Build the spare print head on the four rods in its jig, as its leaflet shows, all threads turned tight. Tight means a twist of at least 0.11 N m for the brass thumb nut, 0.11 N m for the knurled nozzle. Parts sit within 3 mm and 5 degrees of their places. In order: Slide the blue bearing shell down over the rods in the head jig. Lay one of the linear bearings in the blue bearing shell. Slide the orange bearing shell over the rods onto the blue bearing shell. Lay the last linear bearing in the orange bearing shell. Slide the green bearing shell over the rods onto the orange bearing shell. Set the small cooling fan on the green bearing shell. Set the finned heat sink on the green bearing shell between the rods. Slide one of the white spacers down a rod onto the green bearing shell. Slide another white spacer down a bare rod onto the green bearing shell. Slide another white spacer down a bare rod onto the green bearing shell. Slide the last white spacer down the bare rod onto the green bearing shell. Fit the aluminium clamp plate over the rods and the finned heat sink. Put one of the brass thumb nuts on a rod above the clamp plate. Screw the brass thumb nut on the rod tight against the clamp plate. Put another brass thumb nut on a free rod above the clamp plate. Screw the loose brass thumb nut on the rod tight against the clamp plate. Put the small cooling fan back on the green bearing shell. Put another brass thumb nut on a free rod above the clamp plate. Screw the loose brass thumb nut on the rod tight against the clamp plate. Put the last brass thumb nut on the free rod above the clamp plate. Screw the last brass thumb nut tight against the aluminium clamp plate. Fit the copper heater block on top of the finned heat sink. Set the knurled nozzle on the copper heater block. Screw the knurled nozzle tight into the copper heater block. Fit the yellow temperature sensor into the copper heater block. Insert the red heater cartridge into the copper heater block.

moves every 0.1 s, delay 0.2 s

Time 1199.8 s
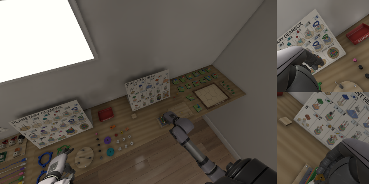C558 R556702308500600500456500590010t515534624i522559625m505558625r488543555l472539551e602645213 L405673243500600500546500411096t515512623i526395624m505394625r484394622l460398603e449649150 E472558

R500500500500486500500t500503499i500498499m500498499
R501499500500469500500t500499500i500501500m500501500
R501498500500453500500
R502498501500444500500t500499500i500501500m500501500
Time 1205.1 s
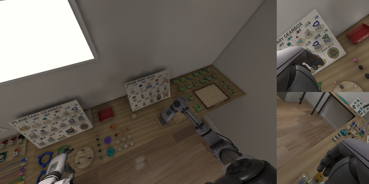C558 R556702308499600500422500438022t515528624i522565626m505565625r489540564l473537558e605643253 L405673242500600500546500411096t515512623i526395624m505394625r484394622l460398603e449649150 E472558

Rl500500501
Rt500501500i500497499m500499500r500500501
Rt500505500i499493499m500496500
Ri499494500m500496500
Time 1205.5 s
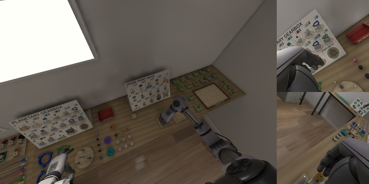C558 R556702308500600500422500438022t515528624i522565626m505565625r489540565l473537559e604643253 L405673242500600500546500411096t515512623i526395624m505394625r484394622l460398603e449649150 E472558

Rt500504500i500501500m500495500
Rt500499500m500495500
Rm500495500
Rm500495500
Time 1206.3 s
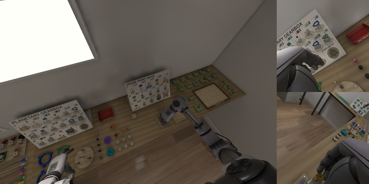C558 R556702308500600500422500438012t515532624i522562625m505557625r489540566l473537560e604643253 L405673242500600500546500411096t515512623i526395624m505394625r484394622l460398603e449649150 E472558

R500500499500525500500t501506499r500500497
R500499498500547500500t501508498i500497499m500498499r500500497l500500498
R500499498500559500500t501509498i500496499m500497499r500500497l500500498
R499499499501560500500t502509498i500495499m500496499r500501497l500500498
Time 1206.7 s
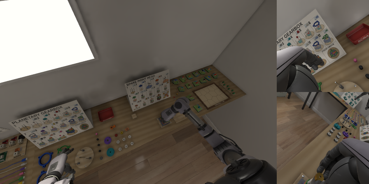C558 R556702308501600500409501459010t515534624i522561625m505557624r489540561l473537556e608642251 L405673243500600500546500411096t515512623i526395624m505394625r484394622l460398603e449649150 E472558

R498498499501560501500t502510497i500494498m500495498l500501498
R499499499501561501500t502511496r500501498l500501498
R499500499502561501500t502512496i499493498m500495498r500501498l500501498
R498501499502557500500l500501498
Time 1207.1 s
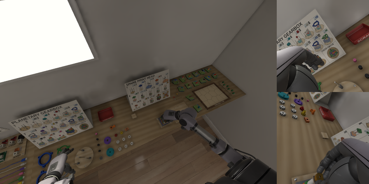C558 R556702308501600499410501544009t514535624i522561625m505556624r488541558l473538554e619636234 L405673242500600500546500411096t515512623i526395624m505394625r484394622l460398603e449649150 E472558

R498500500502537500500
hold
R501500501500502499500
hold
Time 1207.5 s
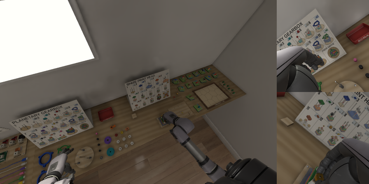C558 R557703302499600500455500589008t514535624i522560625m505555624r488542556l472539551e604645208 L407674237500600500546500411096t515512623i526395624m505394625r484394622l460398603e451650145 E472558

Rt503508498i500496499m500498499r500501499l500501499
hold
R500500500500497500500t501504499i500498499m500499499
R499500500500491500500t499500500i500499500m500499500r500499501l500499501
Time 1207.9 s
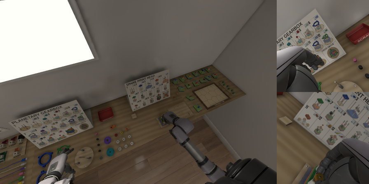C558 R556702307500600500455500589009t514534624i522561625m505556624r488543556l472540551e601645213 L405673242500600500546500411096t515512623i526395624m505394625r484394622l460398603e449649150 E472558

R500500500500476500500i500501500m500501500
R501499500500458500500t500500499
R502498500500447500500t500500499i500501500m500502500
R501498500500443500500t500498500i500501500m500503501
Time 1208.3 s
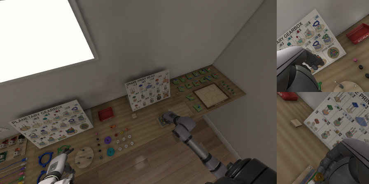C558 R557703302500600500435500576011t514533624i522562625m505556624r488542556l472539551e608644211 L407674237500600500546500411096t515512623i526395624m505394625r484394622l460398603e450650145 E472558

R499498500499442501500t500497500i500503499m500504500
R499498501498443501500i500502500m500503500
R500499501499443501500i500501500
R501502501499443501500i500499500m500503500r500499503l500499502
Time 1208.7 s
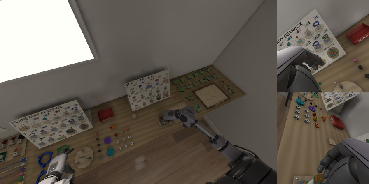C558 R556702307501600501400501503017t514531624i522565625m505560625r488542556l472539552e620635239 L405673242500600500546500411096t515512623i526395624m505394625r484394622l460398603e449649150 E472558

R501502501499456500500m500504500r500499505l500499505
R500501501499480500500t501499501i500500501r500499505
Rm500502501r500499505l500499505
Ri500501500r500499504
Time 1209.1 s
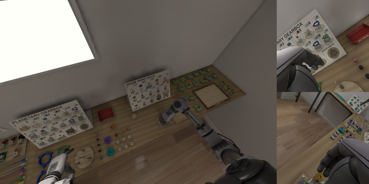C558 R556702308499600501419500442019t514530623i522564625m505563625r488541559l473538554e607642252 L405673243500600500547500411096t515512623i526395624m505394625r484394622l460398603e449650150 E472558

Ri500498499r500500504l500500503
Rt500504500i499494500m500497500r500500502l500500501
Rt500505500i500495500m500495500
Rt500505500i500501500m500495500
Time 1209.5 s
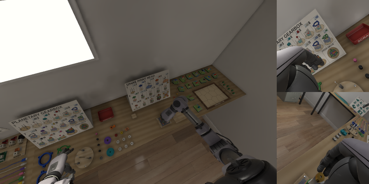C558 R556702308500600500421500438020t515529624i522564625m505565625r489540566l473537559e605643253 L405673242500600500546500411096t515512623i526395624m505394625r484394622l460398603e449649150 E472558

Rt501500500i500502500m500495500
Rt500499500i500501500m500494500
Rm500497500
Rt500506499i500497499m500498499
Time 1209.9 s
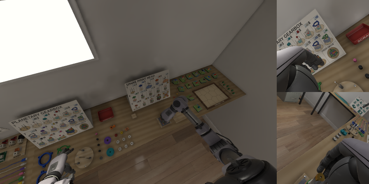C558 R556702308500600500421500438014t515532625i522563626m505559626r489540566l473537559e605643253 L405673242500600500546500411096t515512623i526395624m505394625r484394622l460398603e449649150 E472558

Rt501508498i500496499m500498498r500500497l500500498
R500500500500515500500
R499499499500539499500t501507498i500496499m500496498r500500497l500500497
R500498498500555499500t501508498m500495498r500500497
R499498498500559501500t501509498i500495499m500495498r500500497l500500498
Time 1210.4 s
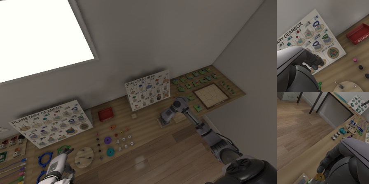C558 R556702308500600500416500445012t515533624i522562625m505559625r489540564l473537558e607642252 L405673243500600500546500411096t515512623i526395624m505394625r484394622l460398603e449649150 E472558

R498499499501561501500t502510497i500494498r500500497l500500498
R498499499501560501500t502512497m500495498r500501497l500500498
R498499499502560501500t502513496i499493498l500501498
R499500500502560500500r500501498l500501498
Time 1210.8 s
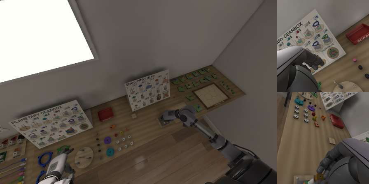C558 R556702308501600499403502526009t514534624i522561625m505557625r489540560l473537555e620636236 L405673243500600500546500411096t515512623i526395624m505394625r484394622l460398603e449649150 E472558

R498500500501545500500t503513496r500501498l500501498
R498500500501521500500
hold
Rr500501499l500501499
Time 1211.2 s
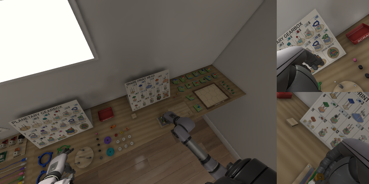C558 R555702307499600499452501588009t514535624i522560625m505557625r488542557l473538552e603645214 L405673242500600500547500411096t515512623i526395624m505394625r484394622l460398603e449649151 E472558

hold
hold
R500500500500499500500t503512496l500501500
R500500500500494500500t502506498i500497499m500498499
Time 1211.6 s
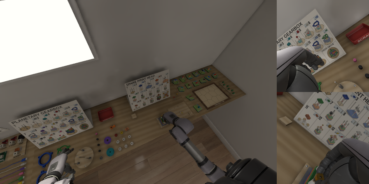C558 R555702307500600500455500590009t514535624i522560625m505557625r488543556l472539551e601645213 L405673242500600500546500411096t515512623i526395624m505394625r484394622l460398603e449649150 E472558

R500500500500486500500t500499500i500501500m500501500l500499500
R500499500500470500500l500499500
R500498500500453500500m500501500
R501497500500444500500t500499500i500501500m500501500
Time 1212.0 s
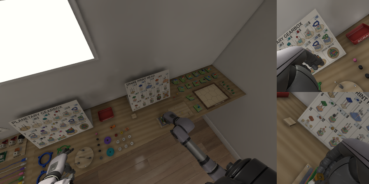C558 R555702307500600500447500585011t514534624i522561625m505557625r488543556l472540551e604644215 L405673242500600500546500411096t515512623i526395624m505394625r484394622l460398603e449649150 E472558

R501498500499442500500t500498500m500502500
R500498501499443501500t500496500i500504500m500506500r500499501l500500501
R500499501499443501500i500503500m500507500r500499505l500499504
R501501501499443501500t501498500i500501500m500505500r500499505l500498505
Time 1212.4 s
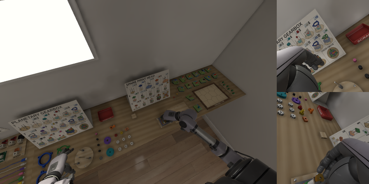C558 R556702307501600501404501526014t514532625i522563626m505559625r488543556l472539551e620636235 L405673242500600500546500411096t515512623i526395624m505394625r484394622l460398603e449649150 E472558

R501502501498446501500m500501500r500499505l500499505
R500501501498465500500r500499505l500500504
R500500501499486499500r500499505l500500503
hold
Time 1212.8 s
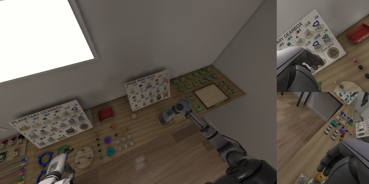C558 R556702308499600501415500448022t515529625i522565626m505566625r488541561l473538556e609641251 L405673242500600500547500411096t515512623i526395624m505394625r484394622l460398603e449649151 E472558

hold
Rt500502500i500498500m500499500
Rt500505500i499494500m500495500
Rt500505500
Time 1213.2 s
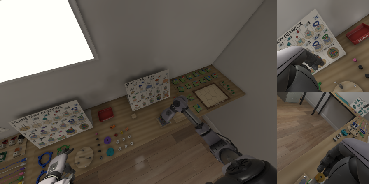C558 R556702308500600500422500438021t515529624i522565626m505565625r489540566l473538559e605643253 L405673242500600500546500411096t515512623i526395624m505394625r484394622l460398603e449649150 E472558

Rt500505500i500498500m500495500
Rt500500499m500495500
Ri500500499m500495500
Rt500505499i500495499m500499499
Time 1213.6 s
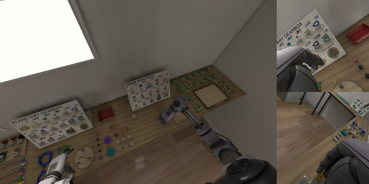C558 R556702308500600500422500438013t515533625i522561626m505560625r489540566l473538559e605643253 L405673242500600500546500411096t515512623i526395624m505394625r484394622l460398603e449649150 E472558

Rt501511498i499493499m500498498r500500498l500500498
R500500500500504500500t501510498i500495499r500500497
R499500499500525500500t501510497i500494498m500497498r500500497l500500497
R499500498500547500500t501510497r500500497
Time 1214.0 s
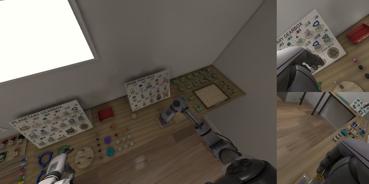C558 R556702308500600500422500438011t515533624i522560626m505559625r489540565l473538559e605643253 L405673242500600500546500411096t515512623i526395624m505394625r484394622l460398603e449649150 E472558

R500499498500557500500t501511497r500500497l500500498
R499499499501560500500t503512497i499493498m500495499r500500497l500500498
R498499499501561501500t503513496i499492497m500495498r500501497l500500498
R498499499501560501500t504513496m500495498r500501497l500501498
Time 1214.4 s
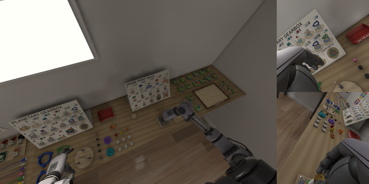C558 R556702308501600499401501490010t514534624i522560626m505559625r489540561l473538556e617637244 L405673242500600500546500411096t515512623i526395624m505394625r484394622l460398603e449649150 E472558

R498500500502561500500r500501497l500501498
R498501500502557500500r500501498l500501498
R498500500502536500500
hold
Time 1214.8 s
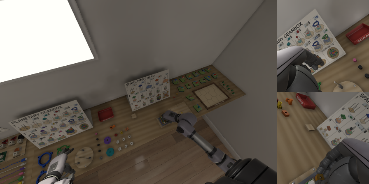C558 R556702307500600499430501571009t514534624i522560625m505558625r488542557l473538553e611641221 L405673242500600500546500411096t515512623i526395624m505394625r484394622l460398603e449649150 E472558

Rt503514495r500501499l500501499
R500500500500501500500
hold
hold
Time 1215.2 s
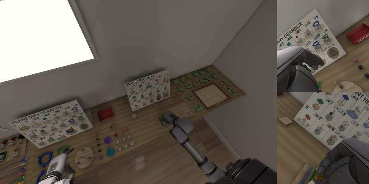C558 R555702307500600500455500589009t514534624i522560625m505558625r488543556l472539551e601646213 L405673242500600500546500411096t515512623i526395624m505394625r484394622l460398603e449649150 E472558

R500500500500494500500t503510497i499494498m500497499
R499500500500485500500t501503499i500498499m500499499
R500499500500468500500t499500500i500501500m500501500
R501498499500453500500t499500500
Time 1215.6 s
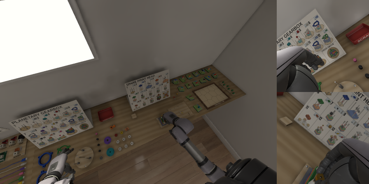C558 R555702307500600500453500588009t514535624i522560625m505558625r488543555l472540551e602645213 L405673242500600500546500411096t515512623i526395624m505394625r484394622l460398603e449649150 E472558

R502498500499446500500t499499500m500501500
R501498501499444500500i500501500m500501500
R500498501499443501500t500497500i500503500m500503500
R500499500499442501500t500496500i500504500m500504500
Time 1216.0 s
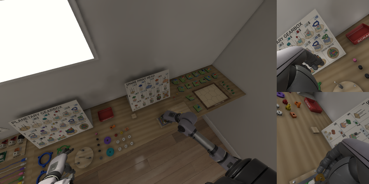C558 R556702307501600500411501545013t514533624i522561626m505560625r488543555l472540551e618637230 L405673242500600500546500411096t515512623i526395624m505394625r484394622l460398603e449649150 E472558

R501501501499443501500r500499501l500500501
R501502501499448501500t501499500r500499505l500499504
R500501501499467500500t501500500m500501500r500497506l500499504
R500501501499487499500r500498507l500499505
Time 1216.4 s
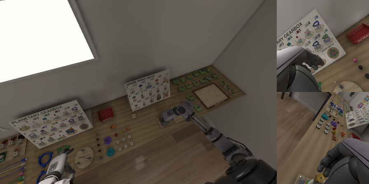C558 R556702307500600501407501463021t514529624i522565625m505564625r488543556l472540551e613639248 L405673242500600500546500411096t515512623i526395624m505394625r484394622l460398603e449649150 E472558

Rr500499505l500499504
R501500500r500500504l500499504
Rt500502500i500498500m500499500
Rt500505500i499494500m500496500
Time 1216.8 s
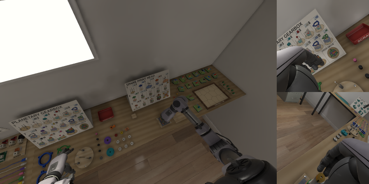C558 R556702308500600500422500438021t515529624i522565626m505565625r489540564l473538557e605643253 L405673242500600500546500411096t515512623i526395624m505394625r484394622l460398603e449649150 E472558

Rt500505500
Rt500505500i499494500m500496500
R500500500t500505500i500499499m500496500
Rt500501500i500498499m500501500
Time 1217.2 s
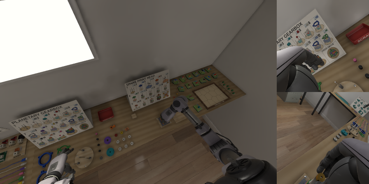C558 R556702308500600500422500438014t515533624i522562626m505562625r489540566l473538559e605643253 L405673242500600500546500411096t515512623i526395624m505394625r484394622l460398603e449649150 E472558

Rt501506498i500495498m500498499l500500499
Rt501510496i499492498m500496498r500500497l500500497
R500500500500504500500
R499500499500525500500m500496498r500500497l500500498
R499499499500547500500r500500497l500500498
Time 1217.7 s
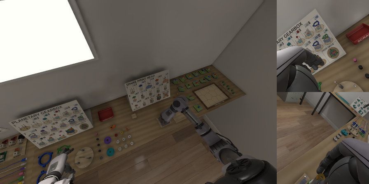C558 R556702308500600500422500438011t515535624i522560625m505560625r489540565l473538558e605643253 L405673242500600500546500411096t515512623i526395624m505394625r484394622l460398603e449649150 E472558

R499499498500559500500t502511497l500500498
R498498499501560500500t502512497i499493498m500495498r500500497l500500498
R498498499501561501500t502513496r500501497l500501498
R498499500501561501500i499492498m500494498l500501498
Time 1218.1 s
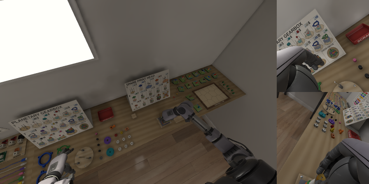C558 R556702307501600499401501490010t514535624i522559625m505560625r489540561l473538555e617637244 L405673242500600500546500411096t515512623i526395624m505394625r484394622l460398603e449649150 E472558

R498500500502560501500t503513496r500501498l500501498
R499501500502557500500r500501498l500501498
R499500500501537500500
R500500501501514499500
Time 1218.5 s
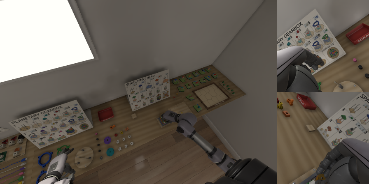C558 R555702307500600499429501570010t514535624i521559626m505560625r488541558l473539553e612641221 L405673242500600500546500411096t515512623i526395624m505394625r484394622l460398603e449649150 E472558

hold
Rt501509497i500495498m500497498r500501499l500501499
hold
R500500500500497500500t501505499i500497499m500498499
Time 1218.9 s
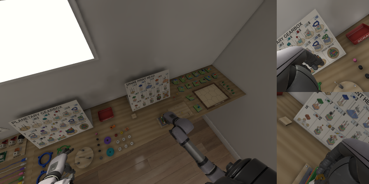C558 R555702307500600500456500590009t515535624i521559626m505560625r488542556l472539551e601646213 L405673242500600500546500411096t515512623i526395624m505394625r484394622l460398603e449649150 E472558

R500500500500492500500t500501500i500499500m500500501r500499501l500499501
R501499500500478500500t501500500i500501500
R501498500500460500500t500500499m500501500
R502497500499447500500t500499500i500501500m500501499
